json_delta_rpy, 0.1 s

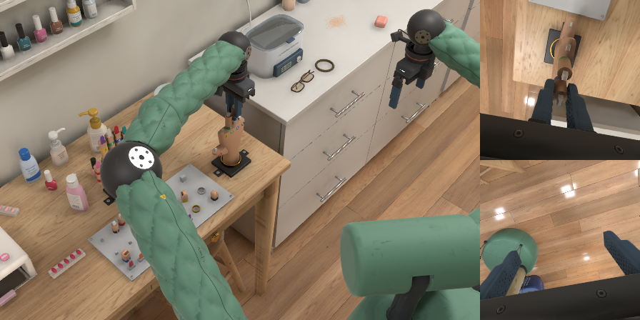R 464 -630 268, 0 0 -100, 0 -100 0, 110. L 781 -293 201, -1 -1 -100, 100 6 -1, 17. Base. Camera -106 528 1313, 49 -47 -74, -68 -73 1

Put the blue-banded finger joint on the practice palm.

{"left": {"position": {"x": 0.2, "y": 0.1, "z": -2.8}, "grip": 0.00}}
